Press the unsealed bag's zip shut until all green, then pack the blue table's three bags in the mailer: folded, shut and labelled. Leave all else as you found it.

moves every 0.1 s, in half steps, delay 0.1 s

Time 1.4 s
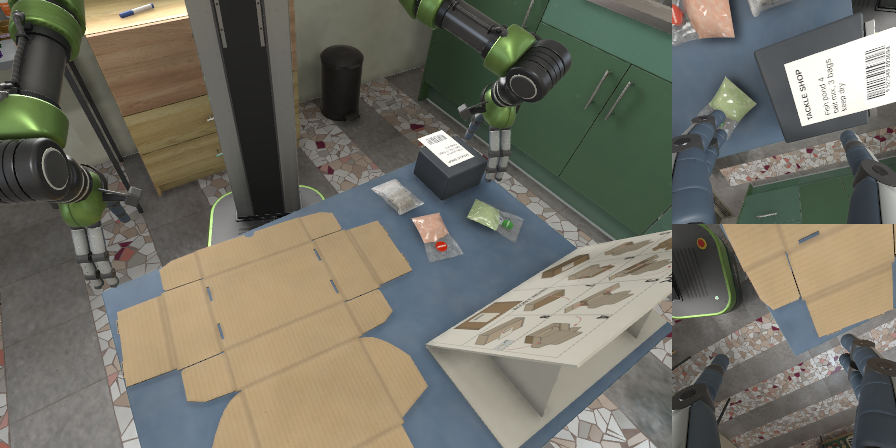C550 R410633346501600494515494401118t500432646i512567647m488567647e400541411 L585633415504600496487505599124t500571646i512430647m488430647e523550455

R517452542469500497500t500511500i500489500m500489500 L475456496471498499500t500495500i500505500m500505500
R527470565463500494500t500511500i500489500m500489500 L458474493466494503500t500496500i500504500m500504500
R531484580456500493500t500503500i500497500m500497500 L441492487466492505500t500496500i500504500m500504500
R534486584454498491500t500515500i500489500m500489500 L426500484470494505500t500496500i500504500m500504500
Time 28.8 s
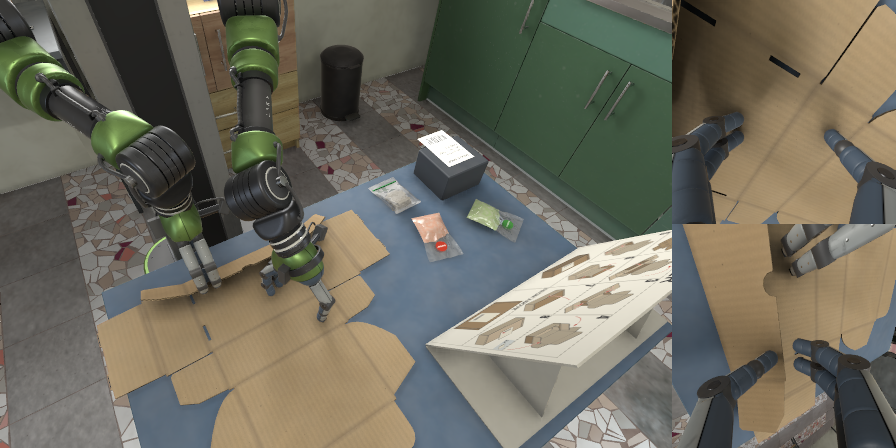C550 R448645338525587458546451426017t500484645i512518647m488518647e372567393 L488655335495600494584501446088t500553645i512449645m488448647e466562423

R480452538498502498500t500496502
R476430542t500496501
R469428535495500497500
R451442524491500495500
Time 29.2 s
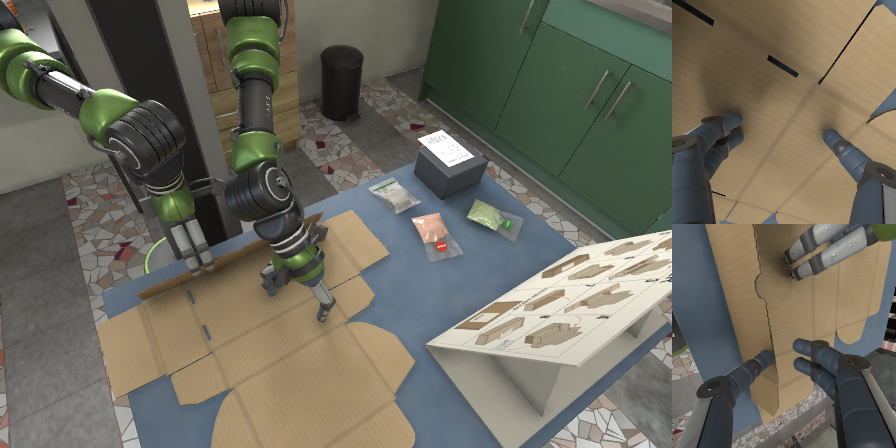C550 R445637343526587457545450426022t500479647i512518647m488518647e366567396 L488656334496600495584501446087t500552645i512448645m488448646e466562424

R426470520487500492500
R402498520482500489500t500501499
R384518523478500487500
R374526524475500486500t500501499
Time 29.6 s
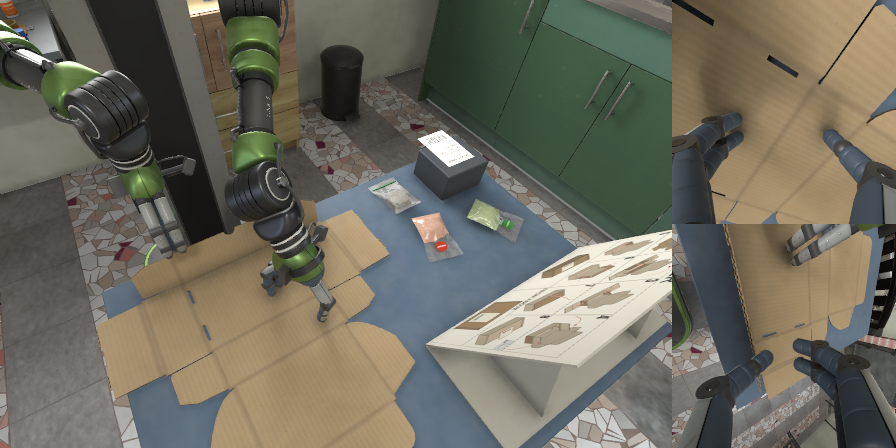C550 R433632347530582451543442430021t500480646i512518647m488518647e353565404 L488655334496600495584501446087t500552645i512448645m488448646e466562424

R379526526476500488500
R388524522478500487500
R416518518482500491500
R451512510
